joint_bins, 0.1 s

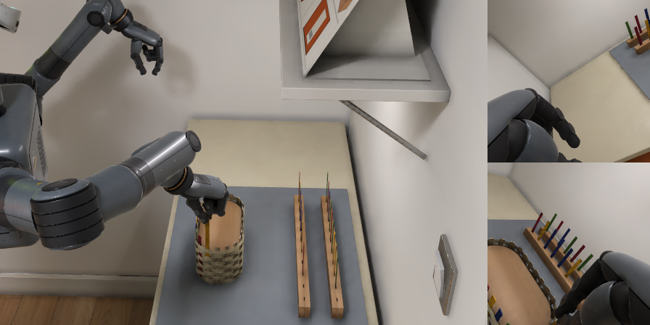R joints 108 84 -99 129 -108 49 -115, 470 -96 197, 5 7 -100, 96 26 7, 0, tips 16 39 123, 24 50 125, 6 45 63, -14 43 56. L joints -12 57 51 133 75 -102 14, 384 469 281, 0 0 -100, -100 0 0, 5, tips 17 -32 124, 25 -61 125, 6 -44 75, -13 -40 67. Torso joints 591. Base. Camera 332 -1339 1134, 14 83 -54, 99 -17 0

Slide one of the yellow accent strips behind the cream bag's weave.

122 123 127 128 116 126 137 0 127 126 129 128 130 130 128 128 128 128 128 128 128 128 128 128 128 128 128 11 128 128 128 128 128 128 128 128 128 128 128 128 128 128 128 128
